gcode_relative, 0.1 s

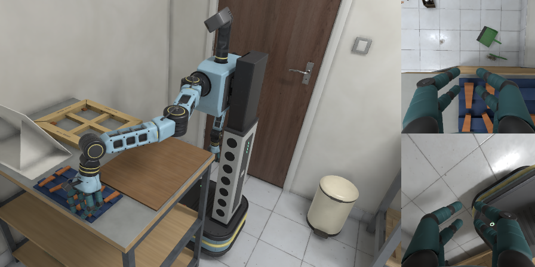R 149 -281 373, 0 0 -100, -83 56 0, 20, tips 19 -18 131, 19 18 131, -19 18 131, -19 -18 131. L 84 848 905, 0 30 -95, 100 1 1, 27, tips 19 21 131, 19 -22 131, -19 -22 131, -19 22 131. Base. Camera -518 1255 1634, 39 -75 -53, -86 -50 8

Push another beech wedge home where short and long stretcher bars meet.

T1 G91 G1 X0.0 Y0.0 Z0.0 A0.0 B0.0 C0.0 S19.8
T2 G91 G1 X0.2 Y0.0 Z0.6 A0.1 B0.3 C0.0 S26.6
